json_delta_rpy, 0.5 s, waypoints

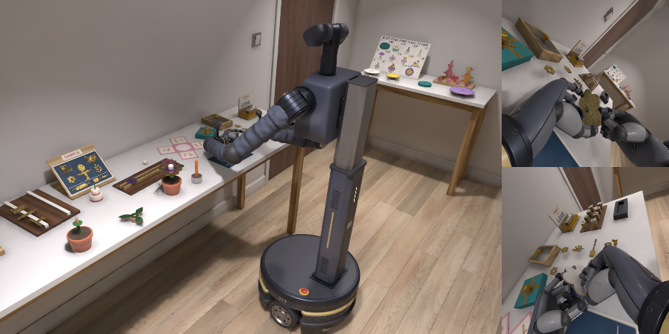R 477 -24 66, 87 11 -48, 5 -99 -14, 0, tips 21 44 81, 18 48 125, 7 44 75, -10 40 66, -22 39 59. L 491 -12 61, -61 -78 -11, -79 62 1, 46, tips 14 -6 124, 15 -89 125, 6 -45 63, -10 -43 56, -22 -42 51. Base. Camera -756 1600 1005, 52 -70 -49, -79 -61 4

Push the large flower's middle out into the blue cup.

{"right": {"position": {"x": 2.5, "y": 3.1, "z": -2.6}, "rotation": {"roll": 0.0, "pitch": 0.2, "yaw": 0.1}, "thumb": {"thumb_x": 0.4, "thumb_y": 0.4, "thumb_z": 0.3}, "index": {"index_x": 0.0, "index_y": 0.2, "index_z": 0.3}, "middle": {"middle_x": -0.4, "middle_y": -0.4, "middle_z": 0.1}, "ring": {"ring_x": 0.2, "ring_y": -0.3, "ring_z": 0.4}, "little": {"little_x": 0.1, "little_y": 0.0, "little_z": -0.1}}, "left": {"position": {"x": 0.3, "y": -0.2, "z": -0.2}, "grip": 0.32, "thumb": {"thumb_x": 1.1, "thumb_y": -22.0, "thumb_z": -1.9}, "index": {"index_x": 1.6, "index_y": 22.1, "index_z": -1.1}, "middle": {"middle_x": 0.0, "middle_y": 0.0, "middle_z": -0.1}, "ring": {"ring_x": -0.3, "ring_y": 0.6, "ring_z": -0.2}, "little": {"little_x": 0.7, "little_y": 0.8, "little_z": 0.5}}}
